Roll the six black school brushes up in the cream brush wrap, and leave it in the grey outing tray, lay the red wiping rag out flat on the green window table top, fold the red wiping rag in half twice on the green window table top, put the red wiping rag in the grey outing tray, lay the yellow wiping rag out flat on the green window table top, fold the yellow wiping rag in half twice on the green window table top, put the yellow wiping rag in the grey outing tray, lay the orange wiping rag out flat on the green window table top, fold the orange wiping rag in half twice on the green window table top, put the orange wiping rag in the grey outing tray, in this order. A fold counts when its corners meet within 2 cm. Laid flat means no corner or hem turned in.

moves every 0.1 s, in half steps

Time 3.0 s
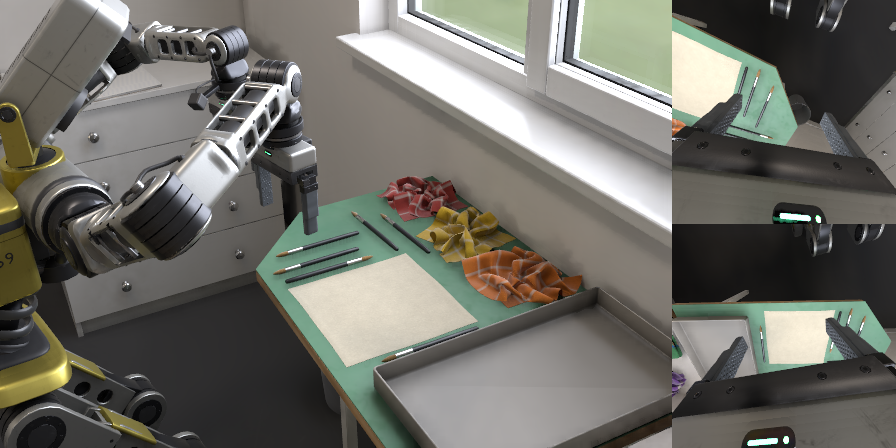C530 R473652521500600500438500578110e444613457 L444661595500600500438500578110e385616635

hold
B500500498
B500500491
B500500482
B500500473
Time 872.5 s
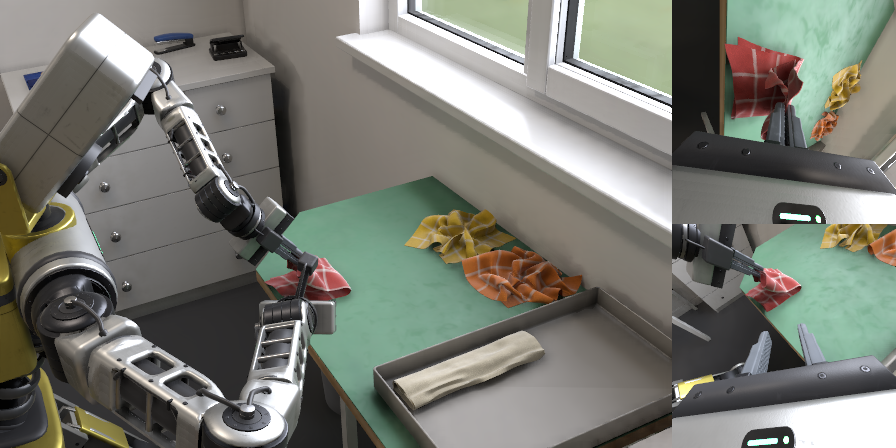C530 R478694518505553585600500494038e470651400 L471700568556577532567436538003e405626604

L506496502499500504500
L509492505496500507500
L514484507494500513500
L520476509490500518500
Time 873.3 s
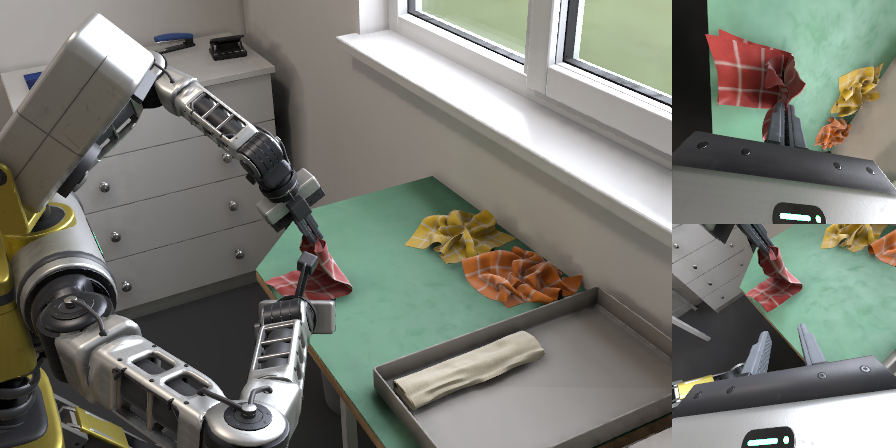C530 R477694518505553585600500494038e470651401 L480692572535591520580460545003e405622603

R490504522496496501500 L543482521487500525500
R487506532494494500496 L547488522487500525500
R481510542491492501500 L548494521488500521500
R479510550489490501497 L544498519490500516500
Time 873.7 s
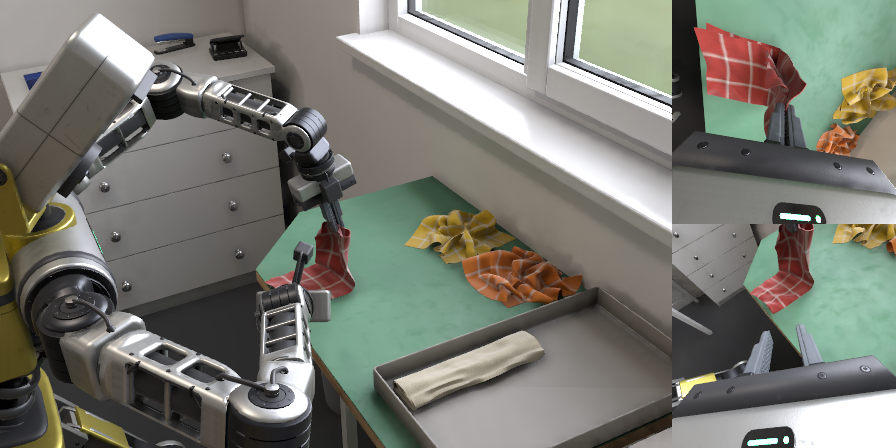C530 R474695526501558582600500499031e476651408 L490690576519598511585478548003e412626598

R476510557489488501500e543494572 L540504520494500513500
R475512561490488499496e537492578 L536506519495500509500
R474516565490490499500e535496588 L531508515496500505500
R472518569490490499495e530496591 L524508510499500504500
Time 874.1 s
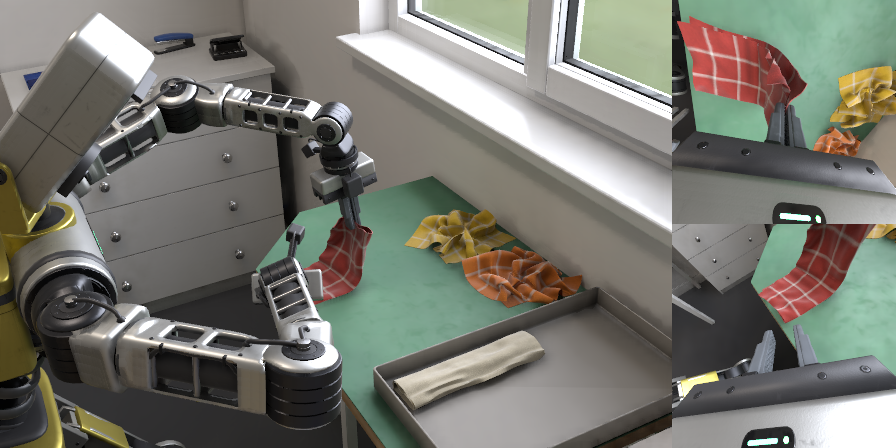C530 R468698539495564577600500507022e484650425 L497691580513599507586485548003e419631593

R472518571489490501500 L514508507
R474518569489488501496 L509506503
R476518570488488498500
R479518569489490496495
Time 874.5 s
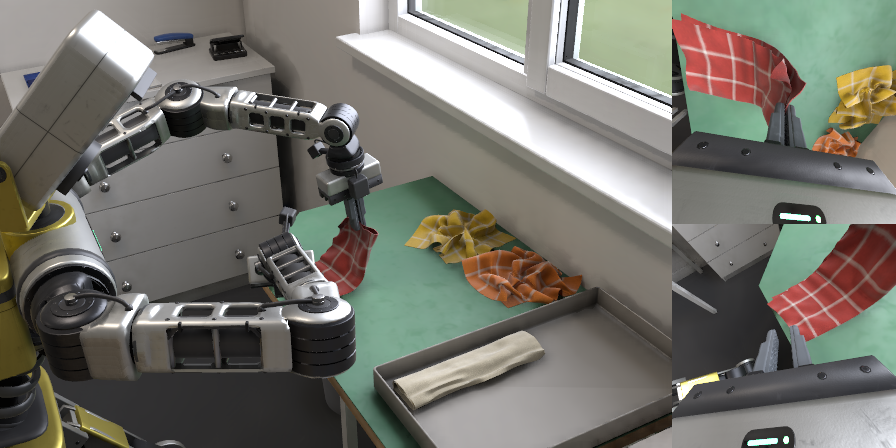C530 R463702554489570570599500516013e488650445 L499692581512599507586486548003e422632591

R480520565491490497500
R481522561490490499496e494496580 Le501500498
R484520558490490499500
R488520555491488497500
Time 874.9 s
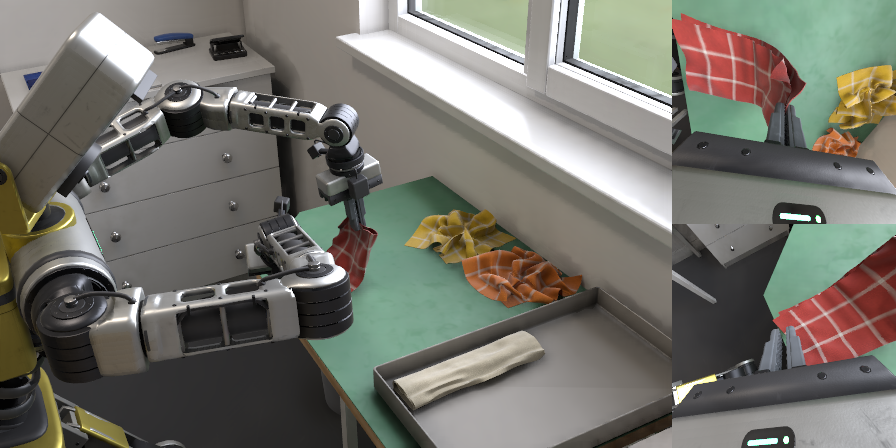C530 R459707567485576564597500523008e487649463 L499692580512599507586486548003e422632591

R490520549491488497500
R491520545489490496500
R493516540491490497500
R495514534491490497492
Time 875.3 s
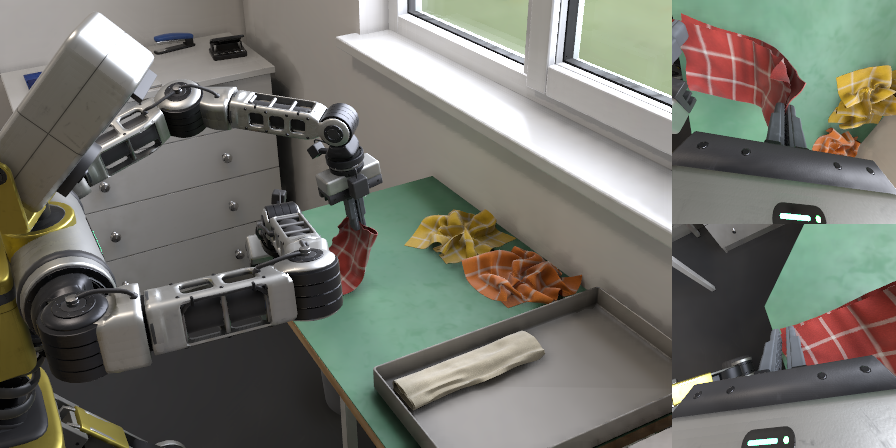C530 R457711576481581556595500531006e483652475 L499692581512599507586486548003e421632591

R497512527491492497500
R497510522492492497500
R499508515496494499500
R499506508
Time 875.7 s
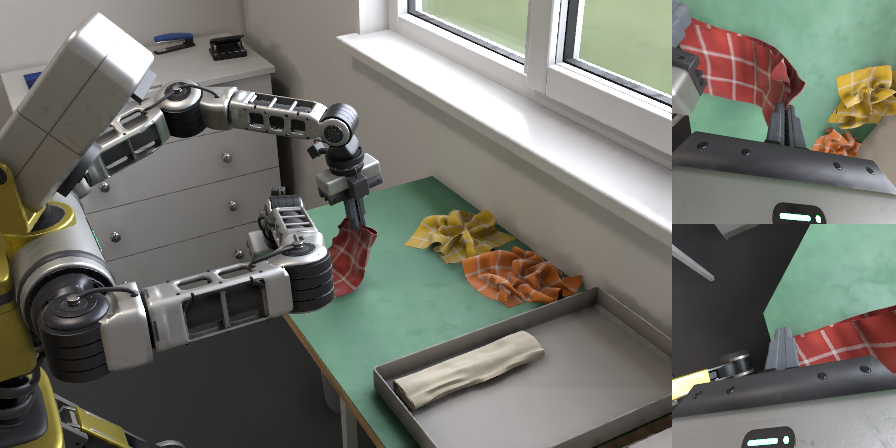C530 R457713581480583551593500536000e480653482 L499692581512599507586486548003e421632591

R501502504
hold
R500500500498500499500
hold
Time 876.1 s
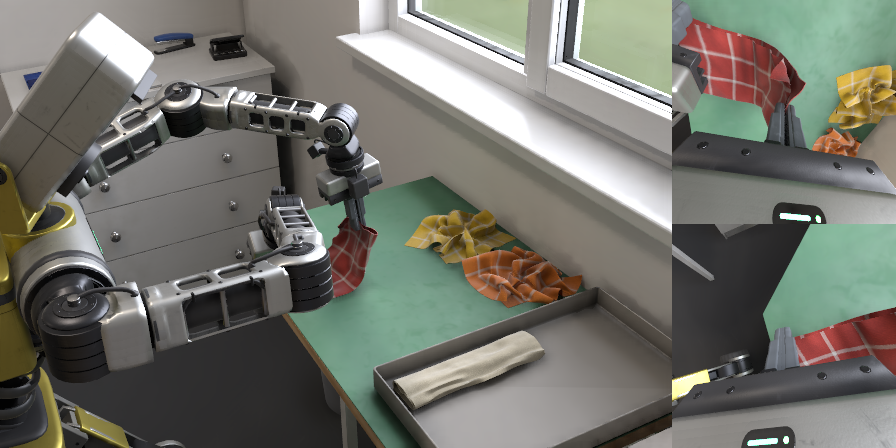C530 R457713581480584551593500536000e479654483 L499692580512599507586486548003e421632591

hold
R500504500
R498506499
R498510499
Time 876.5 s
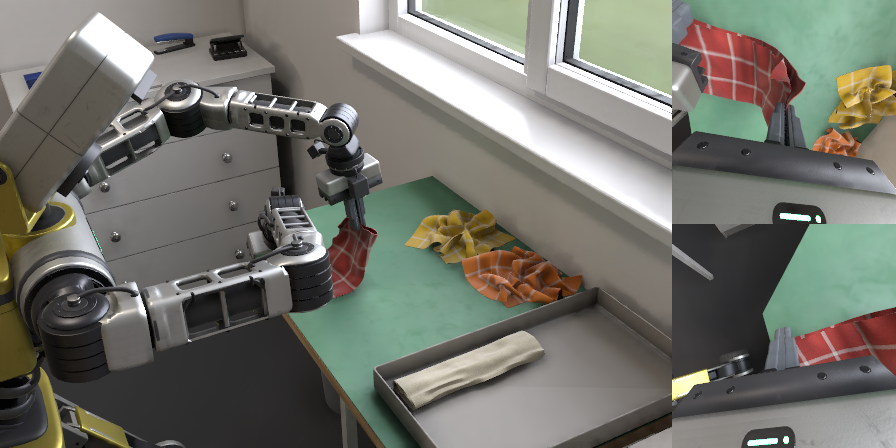C530 R456714581480584551593500536000e479654483 L499692581512599507586486548003e421632591

R496512499
R496512501
R496512501
R498510499
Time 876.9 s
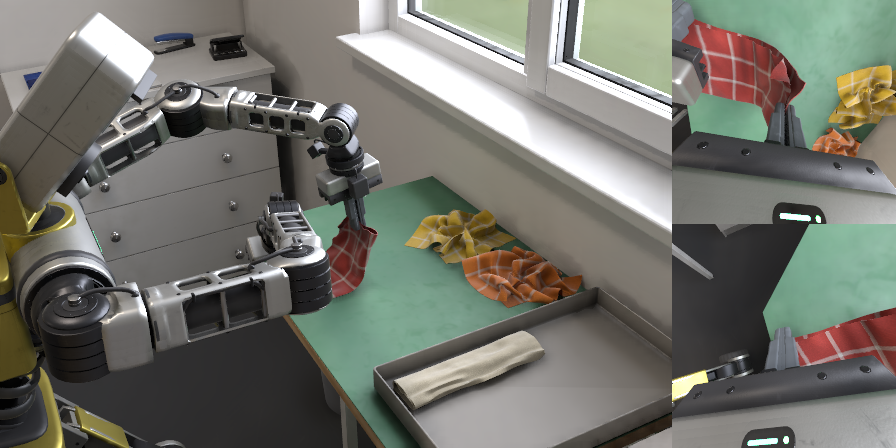C530 R456717581480584551593500536000e479655484 L499692581512599507586486548003e421632591

R500508500
hold
R500506500500500500500
L503502503
L505502504501500498500
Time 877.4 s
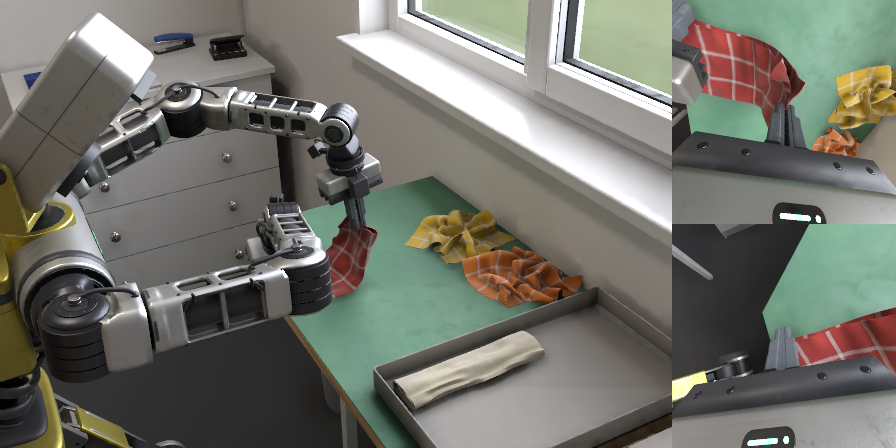C530 R456717581480584551593500536000e479655483 L499692581512599507586486548003e422632590

L505502504
L507500504501500496500
L509502505501500496500
L509502505501500496500
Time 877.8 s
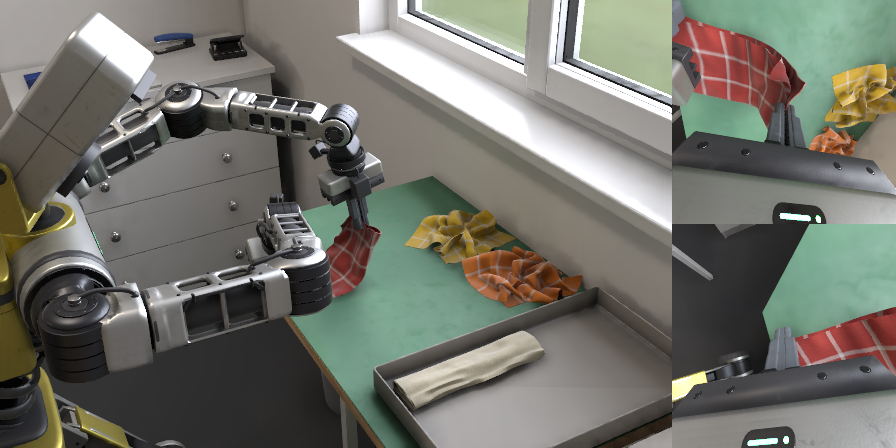C530 R456717581480584551593500536000e479655483 L501692582515599508586483548003e422633591

L509502505503500497500
L509502505504500495500
L511502506502500494500
L511502506502500494500
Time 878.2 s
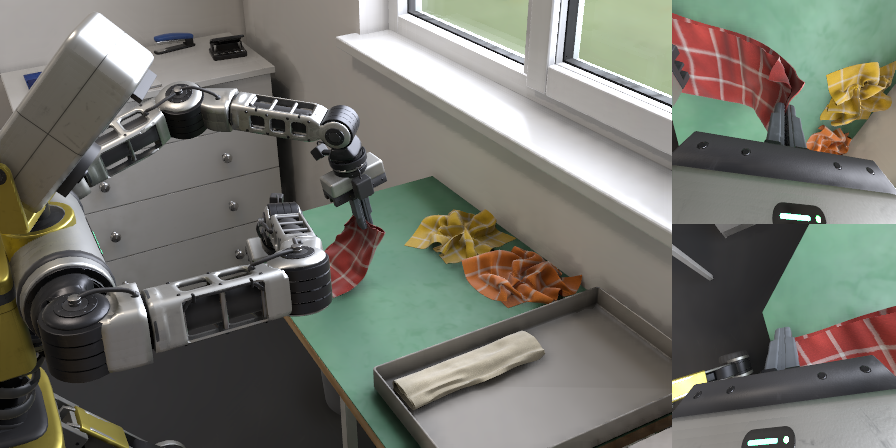C530 R456717581480584551593500536000e479655483 L503692583519598510585479548003e422633590

L509502503
L508502503503500497500
L507502504
L505502504501500498500
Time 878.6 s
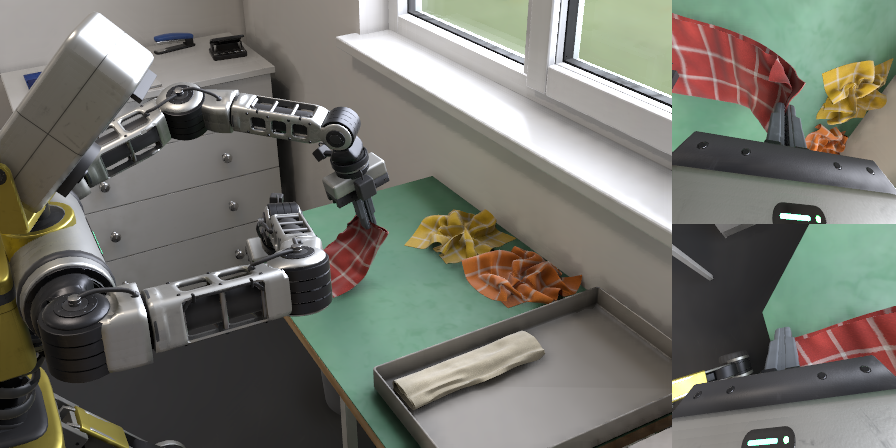C530 R456717581480584551593500536000e479655483 L504693583521597512585476547003e422633590

hold
hold
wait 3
L505504504
L509512505
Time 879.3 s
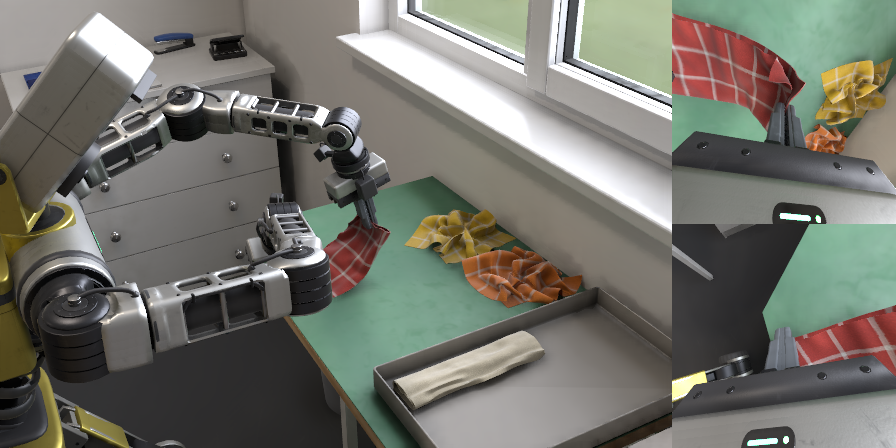C530 R456717581480584551593500536000e479655483 L505693584521597512585476547003e422634590

L513518506
L514520509501500498500
L514526509
L514528509
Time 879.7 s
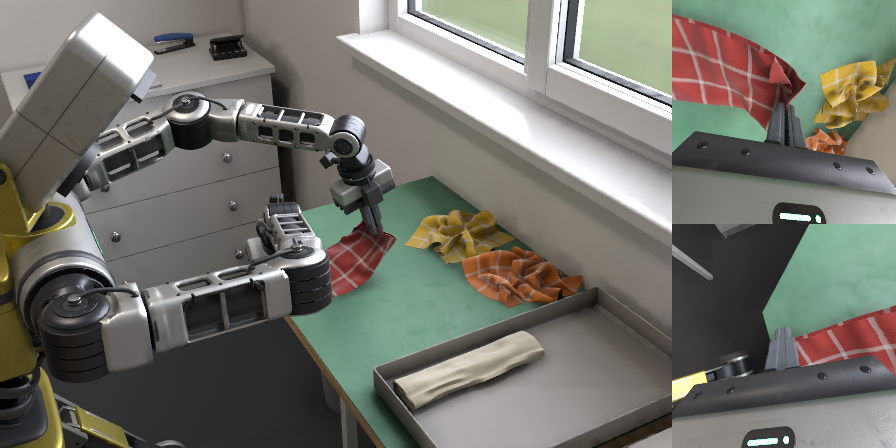C530 R456717581480584551593500536000e479655483 L508698586521597512585476548003e424637588

L514530507
L513530506
L511530506
L508526507
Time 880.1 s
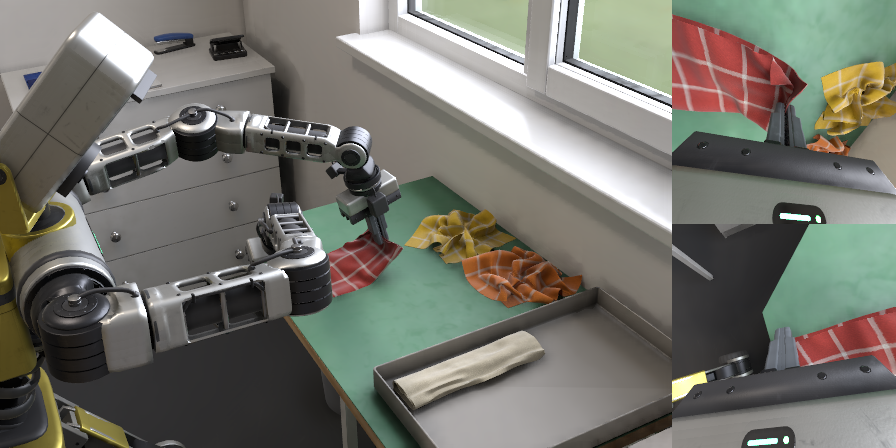C530 R456717581480584551593500536000e479655483 L510704587521597512585476547003e427642586

L507522504
L505518504500500500511
L506512502
L508506503500500500521
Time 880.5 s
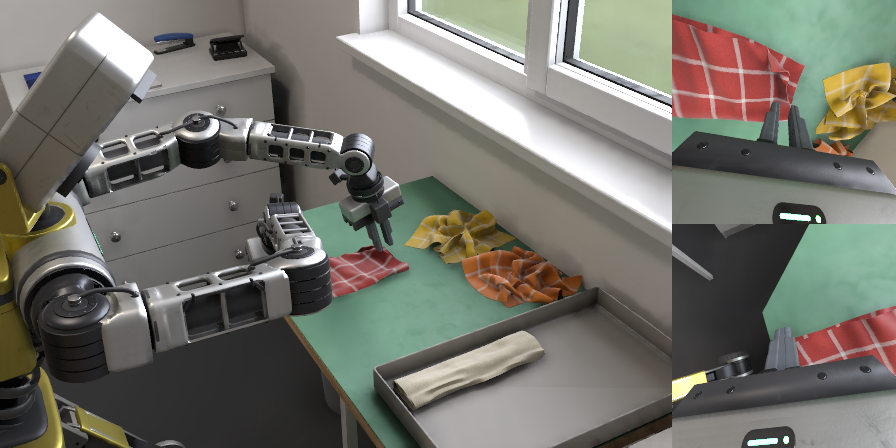C530 R456717581480584551593500536000e479655483 L511708588521597512585476547026e428645584

L509500503
L509496505
L506490506501500498500
L501484504504500495500
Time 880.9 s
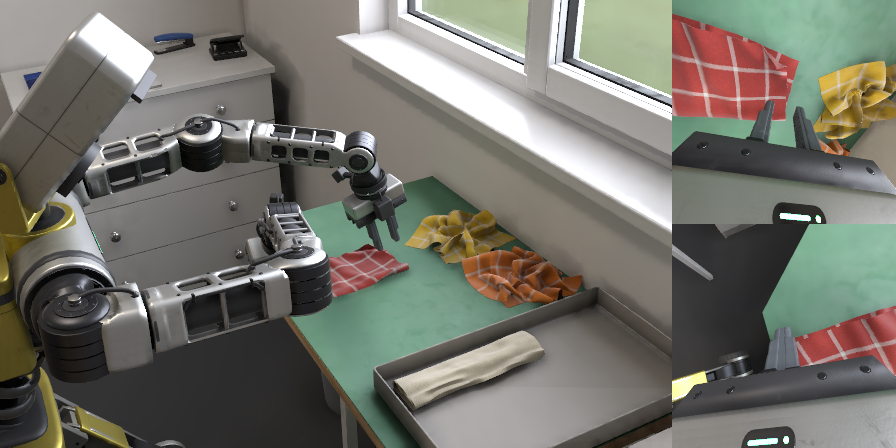C530 R456717581480583551593500536000e479655483 L513706589522597512584475547028e429646582

L499478504504500493500
L496474505504500493500e487470519
L496472505504500493500
L496472505503500492500
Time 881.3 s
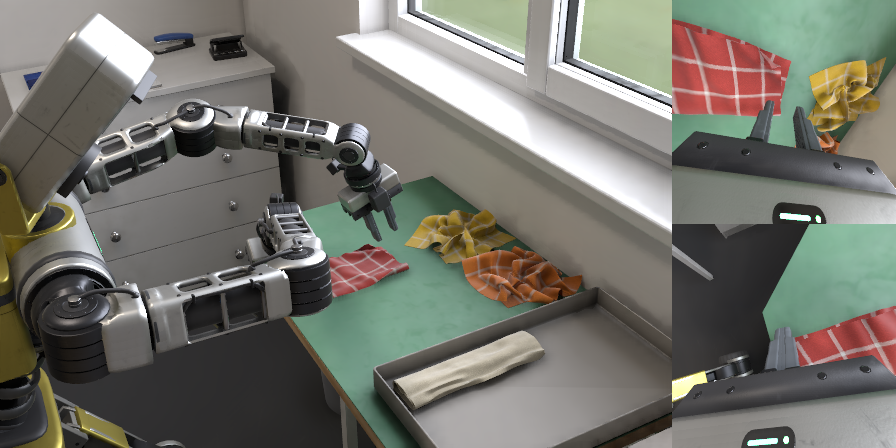C530 R456717581480583551593500536000e479656483 L512700589528595516583468546028e426640586

L496478505502500494500
L497482503502500494500
L499490502
hold
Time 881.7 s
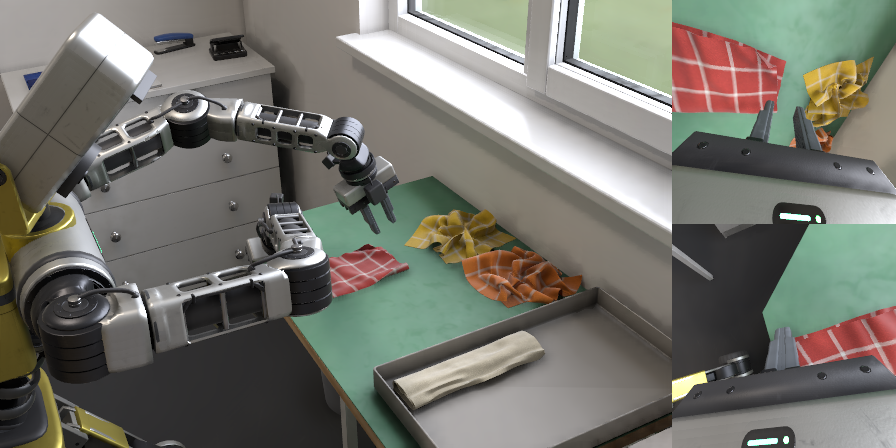C530 R456717581480583551593500536000e479655483 L511697590531594517582465546028e424637589

hold
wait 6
L496506501500500500496
L490512499499500502492
L485516501
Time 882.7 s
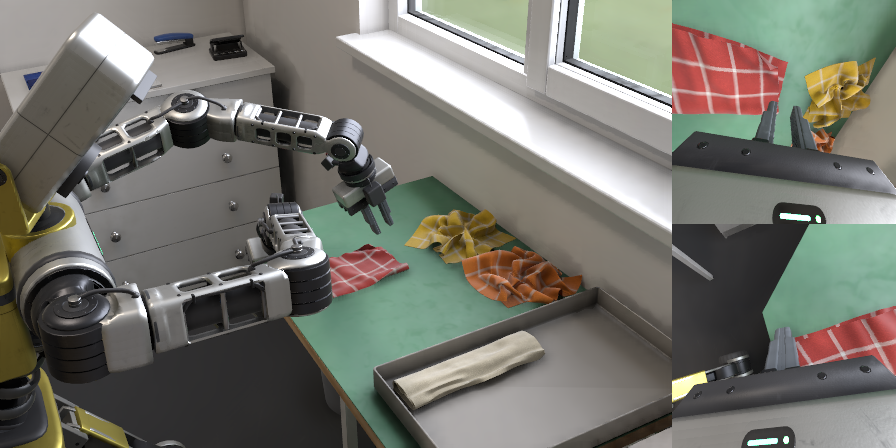C530 R456717581480583551593500536000e479655483 L511698590530594516582466546020e423637590

L483520501499500502496
L480524502
L478528501499500502496
L478530501
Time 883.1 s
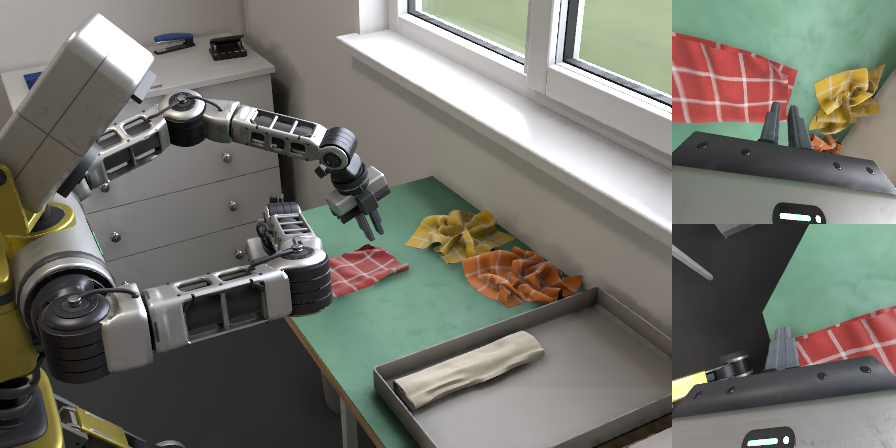C530 R456717581480583551593500536000e479655483 L506703590529594516582467546012e421638594

L480530502499500502497
L484530503e492506510
L486532504e496504507
L489530502499500502500
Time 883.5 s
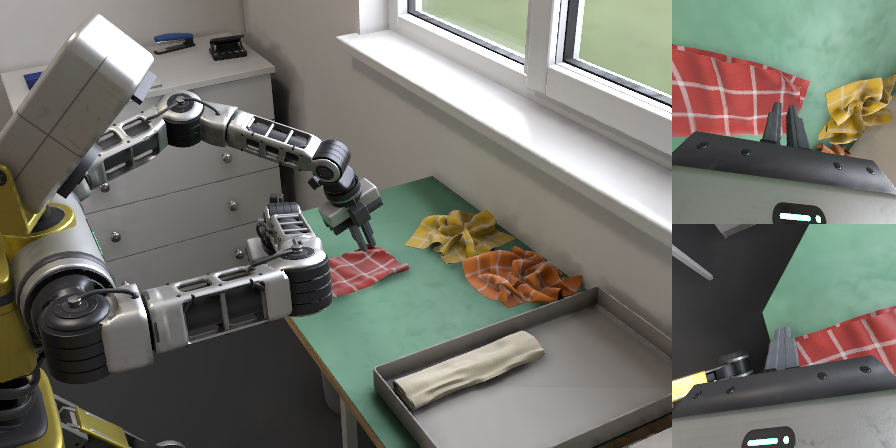C530 R456717581480583551593500536000e479656483 L503710590528595516583467546009e419639596

L492526506497500501491
L494522504
L497518503499500502500
L499512504
